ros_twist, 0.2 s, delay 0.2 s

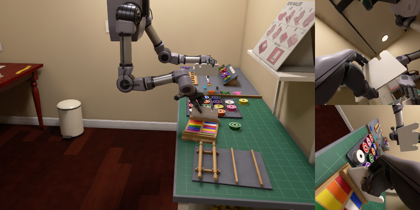R 434 -205 73, 48 -4 -87, 9 100 0, 17, tips 15 30 124, 22 62 125, 5 61 125, -11 41 61, -27 38 54. L 494 64 240, 0 -97 -26, 0 26 -97, 80, tips 15 -1 124, 25 -95 126, 5 -95 126, -12 -43 55, -28 -40 50. Base. Camera 313 -1620 670, -8 92 -38, 100 9 0

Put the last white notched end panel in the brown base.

right_twist: {linear: {x: -0.006, y: 0.041, z: 0.227}, angular: {x: 0.10, y: 0.01, z: 0.04}}
right_gripper: {position: 0.025}
right_thumb: {thumb_x: 0.000, thumb_y: 0.000, thumb_z: 0.000}
right_index: {index_x: 0.000, index_y: 0.000, index_z: 0.000}
right_middle: {middle_x: 0.000, middle_y: 0.000, middle_z: 0.000}
right_ring: {ring_x: 0.000, ring_y: 0.000, ring_z: 0.000}
right_little: {little_x: -0.002, little_y: -0.001, little_z: 0.006}
left_twist: {linear: {x: 0.020, y: -0.104, z: -0.001}, angular: {x: 0.00, y: 0.00, z: 0.00}}
left_gripper: {position: 0.064}
left_thumb: {thumb_x: 0.000, thumb_y: 0.000, thumb_z: 0.000}
left_index: {index_x: 0.000, index_y: 0.000, index_z: 0.000}
left_middle: {middle_x: 0.000, middle_y: 0.000, middle_z: 0.000}
left_ring: {ring_x: 0.000, ring_y: 0.000, ring_z: 0.000}
left_little: {little_x: 0.000, little_y: 0.000, little_z: 0.000}
cmd_vel: {linear: {x: 0.000, y: 0.000}, angular: {z: 0.00}}
